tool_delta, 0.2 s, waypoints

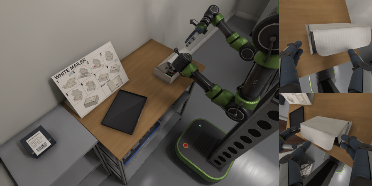R 332 704 971, -55 79 -26, 24 45 86, 81, tips 0 -50 146, 12 48 147, -12 48 147. L 242 759 826, -16 80 58, 83 -21 52, 122, tips 0 70 146, 12 -69 146, -12 -69 147. Base. Camera 929, 1 79 61, 100 -1 0

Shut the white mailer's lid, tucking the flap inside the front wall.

R502499498500500500501t500500500i500500500m500500500 L500506495508507500499t500500500i500501500m500500500 B500500500
